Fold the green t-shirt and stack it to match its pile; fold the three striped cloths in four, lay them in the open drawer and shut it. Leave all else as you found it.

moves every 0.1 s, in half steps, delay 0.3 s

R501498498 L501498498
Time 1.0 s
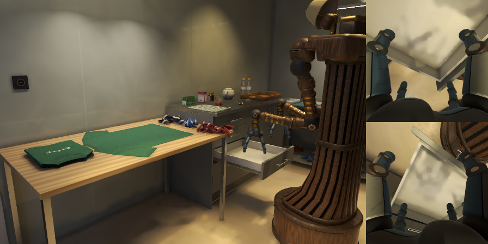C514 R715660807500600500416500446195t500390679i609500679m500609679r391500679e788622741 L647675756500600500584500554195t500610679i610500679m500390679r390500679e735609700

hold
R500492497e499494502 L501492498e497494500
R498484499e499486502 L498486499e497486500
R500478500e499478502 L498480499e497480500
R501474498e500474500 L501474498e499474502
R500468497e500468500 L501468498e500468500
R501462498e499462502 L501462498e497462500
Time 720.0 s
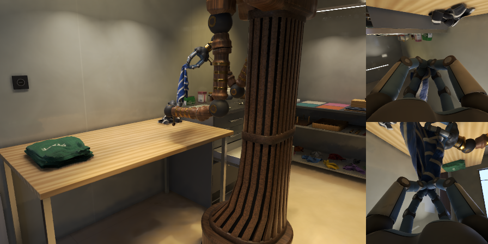C514 R512510747427567488464447423008t500487674i514500674m499514674r491497672e602554727 L490589743516509598429570505002t500512675i510500674m502490674r490503674e551565601

hold
hold
hold
hold
hold
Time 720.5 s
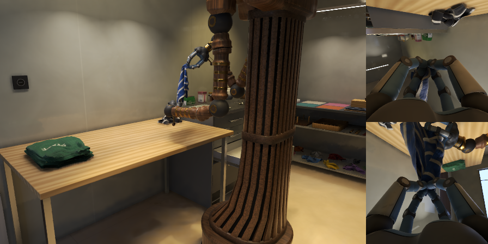C514 R512510747427567488464447423008t500487674i514500674m499514674r491497672e602554727 L490589743516509598429570505002t500512675i510500674m502490674r490503674e551565601

hold
R512512504500500503500 L495480487494496501500
R524526512 L487462474490492500500
R528530515500498503500 L484454467487490501500
R528530515500498503500 L483454468487490501500
R528530515 L484456471488490499500
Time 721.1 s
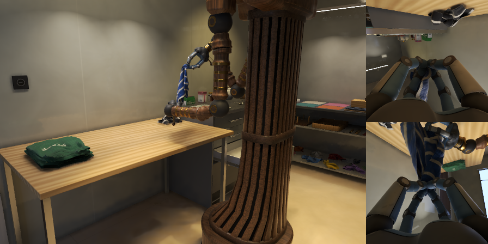C514 R513511747427567488465447423008t500487674i514500674m499514674r491497672e603555725 L489587742515511598429570503002t500512675i510500674m502490674r490503674e552565599

R526530516499500502500 L484456471488490499500
R526530516 L482456470489492502500
R527532514500498503500 L482456470489492502500
R527530514 L485456470487490501500
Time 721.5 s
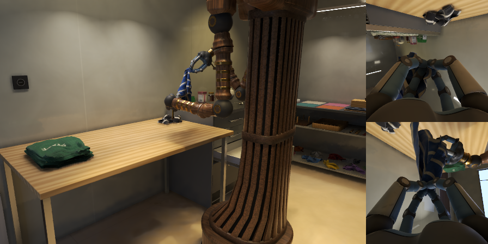C514 R519518751425565487467447422008t500487674i514500674m499514674r491497672e611559720 L485578736507521598429570490002t500512675i511500674m502490674r490503674e555564594

R527530514500500503500 L486456471487490501500
R527530514500500503500 L485456470487490501500
R526530516500500503500 L485456470488490499500
R526530516499498502500 L484456471488492499500
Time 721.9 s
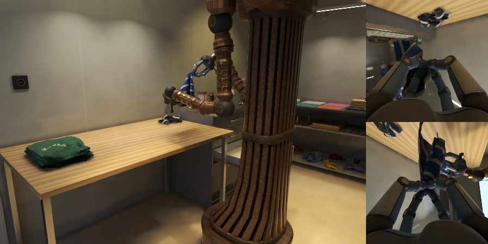C514 R524525755424564486468446422008t500487674i514500674m499514674r491497672e617561714 L481568729500530595430568478002t500512675i510500674m502490674r490503674e557564592

R525530513499498502500 L486456475487492501500
R518532506499500504500 L498454486488488499500
R512534496499500504500 L511452498491482499500
R511534491499500504500 L518450506491480499500r533497473
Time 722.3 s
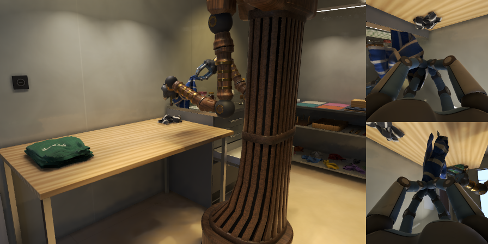C514 R530532759423562486470445422008t500487674i514500674m499514674r491497672e623563708 L477559722493539592432565467002t500512675i510500674m502490674r490503674e557564593

R510534490499500504500 L520450507492482497500
R509534491501502506500 L517450504492482497500
R507534493501502506500 L515450503491480496500
R509534491499500504500 L517448504491482496500
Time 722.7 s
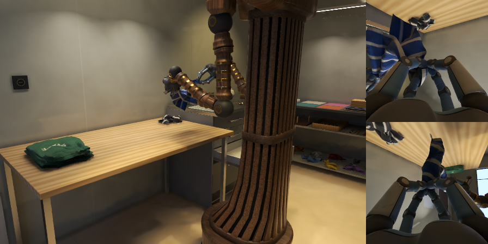C514 R533540759421559485472443423008t500487674i514500674m499514674r491496672e628564700 L478549721482547587438563453002t500512675i510500674m502490674r490503674e556564595

R509534491498500506500 L518450506490482497500
R507534493498500506500 L515450506491480499500
R509534491499500504500 L515450506492480497500
R510534490499500504500 L517450504491482496500
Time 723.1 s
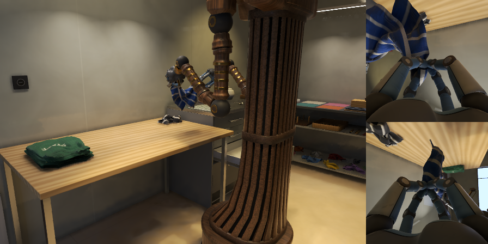C514 R534547758419557485474442423008t500487674i514500674m499514674r491496672e633565691 L480540722473552581446561442002t500512675i509501673m502490674r490503674e551565601

R509534491499500504500 L517450504491482496500
R509534491499500504500 L515450506491482496500
R506530492499500504500 L515454506490482497500
R505518493500500503500 L510472503
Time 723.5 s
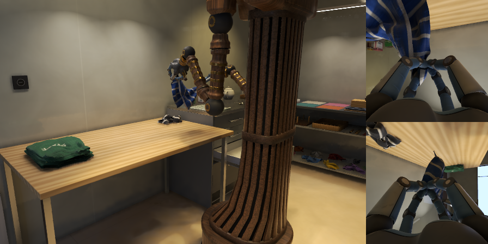C514 R536555756416553484477440424008t500487674i514500674m499514674r491496672e637564684 L484528723462559571459558430002t500512675i509501673m502490674r490503674e544564613

L504490501498498499500
hold
R501498496 L501500496500500500500
hold
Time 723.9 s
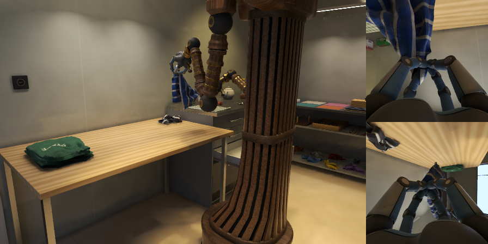C514 R537562755415550484478439424008t500487674i514500674m499514674r491496672e640564679 L486519724455564562469554422002t500512675i509501673m502490674r490503674e538562628

hold
hold
R500498497
R498498496 L500498497
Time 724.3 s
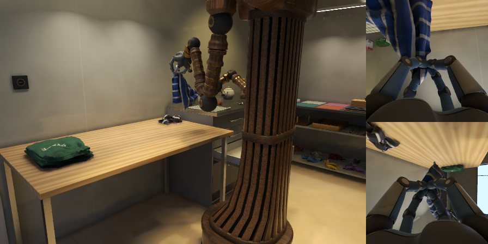C514 R537562755415550484478439424008t500487674i514500674m499514674r491496672e640564679 L486519724455564562469554422002t500512675i509501673m502490674r490503674e538562628

hold
hold
hold
hold
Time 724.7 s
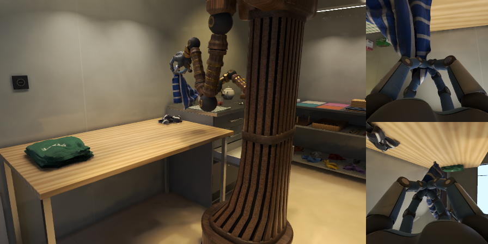C514 R536562755415550484478439424008t500487674i514500674m499514674r491496672e640564679 L486519724455564562469554422002t500512675i509501673m502490674r490503674e538562628

hold
hold
hold
hold
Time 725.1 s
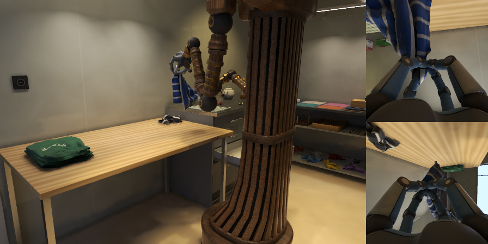C514 R536562754415550484478439424008t500487674i514500674m499514674r491496672e640564679 L486519724455564562469554422002t500512675i509501673m502490674r490503674e538562628

hold
hold
hold
R500500497 L501478498497490498500
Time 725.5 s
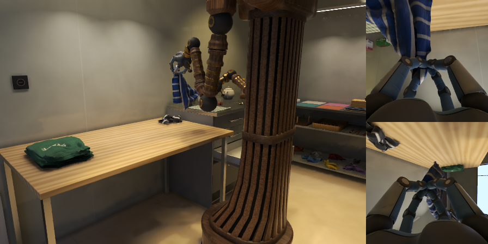C514 R536562754415550484478439424008t500487674i514500674m499514674r491496672e640564679 L486519724455564562469554422002t500512675i509501673m502490674r490503674e538562628

R498502496 L503462500493482495500
R500502497t500515490i475500483m501476484r520504486 L502468501493484495500e485478566
Rt500501499i494500497m501494497r502504499 L500482500e503486541
Rt500491504i508500504m501507504r488504506 L502488497498496499500e509492526
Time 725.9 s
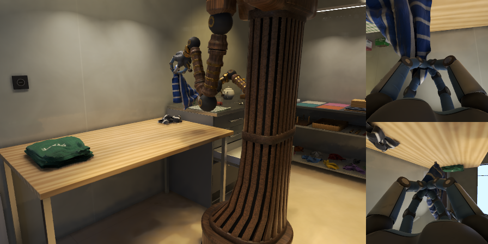C514 R536562754415550484478439424008t500487674i514500674m499514674r491496672e640564679 L486517724454565560472554421002t500512675i509501673m502490674r490503674e536561631

R501498496t500490504i510501505m501509505r486504507 L502490494498494499500e508494523
Rt500491504i511501505m502509505r485504507 L502490497e510492524
R500500497t500496501i506501502m501505502r493501503 L500486500498496499500e518492527
R500500497t500499500i501500500m500501500r498500500 L496480502500494500500e529488535
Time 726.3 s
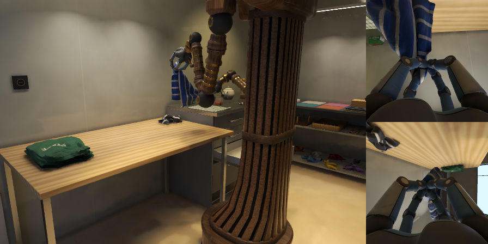C514 R536562754415550484478439424012t500484676i515499675m499516675r488497673e640564678 L486513724451568554479552417002t500512675i509501673m502490674r490503674e536558641

Rt500501499r501499499 L496478502e541486539
Rt500501500 L498486499500496500500e549488537
L502494497498494499500e557488533
Rt500498500i502500500m500502500r498500500 L507502493497494498500e561486528
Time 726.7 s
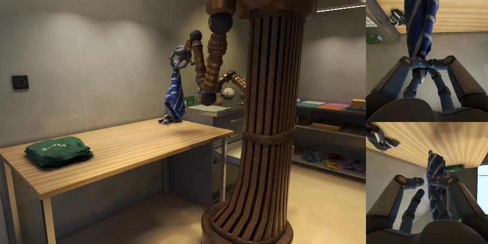C514 R536562754415550484478439424028t500476679i524500679m500524679r476501679e640563678 L485510724450569552483551416002t500512675i509501673m502490674r490503674e540555648

R498500496t500493500i506500500m500507500r494500500 L507504493497498498500e542490517
R497502493t500498500i502500500m500502500r498500500
R500506493499500502500t500495500i506500500m500506500r494500500
R504510491499498504500t500498500i502500500m500502500r498500500 L500498497500498500500
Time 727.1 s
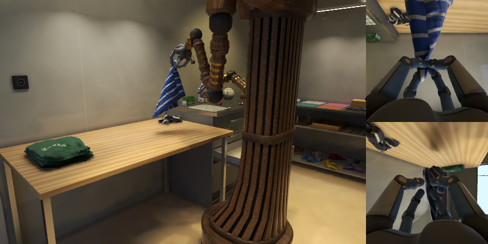C514 R536563754415550484478439424027t500477679i524500679m500523679r476500679e640564678 L485508724449570551485551415002t500512675i509501673m502490674r490503674e552553655

R507512490499498504500t500492500i508500500m500508500r492500500
R507510490499498504500t500498500i502500500m500502500r498500500 L502498497
R507510490499498504500t500494500i506500500m500507500r493500500
R506512487499498504500t500499500i502500500m500502500r498500500
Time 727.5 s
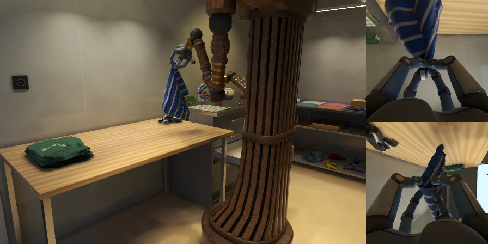C514 R536564753414549483480438424038t500471679i529500679m500529679r471500678e641563677 L486509724449571549487550414002t500512675i509501673m502490674r490503674e554552656

R505512489499498504500t500493500i508500500m500508500r492500500
R507512490499500504500t500498500i502500500m500502500r498500500
R507512490499500504500t500493500i507500500m500507500r493500500
R507512490499498504500t500498500i502500500m500502500r498500500
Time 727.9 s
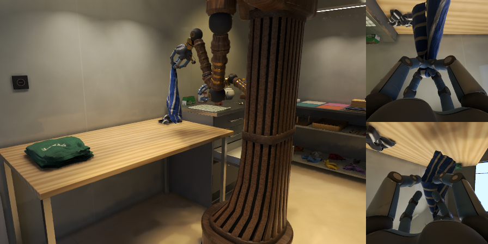C514 R538567751413546482483437424050t500465679i534500679m500534679r466500678e642563674 L486509724449571549487550414002t500512675i509501673m502490674r490503674e554552656

R507512490499498504500t500493500i507500500m500507500r493500500
R507512490499498504500t500498500i502500500m500502500r498500500
R505512489499498504500t500494500i507500500m500507500r493500500
R505510489499498504500t500492500i509500500m500509500r491500500
